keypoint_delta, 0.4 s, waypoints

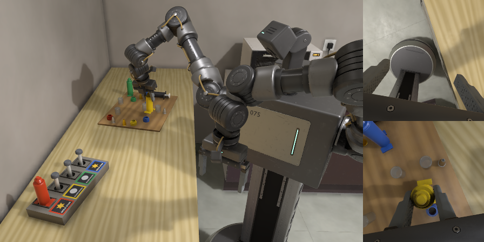R -159 623 1336, 15 91 38, 93 0 -37, 34. L 117 528 610, 0 100 0, -81 0 58, 110. Base. Camera 742, 1 49 87, 100 -1 0

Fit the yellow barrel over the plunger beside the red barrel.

R458452372495501486435501526 L500500499 B500500500
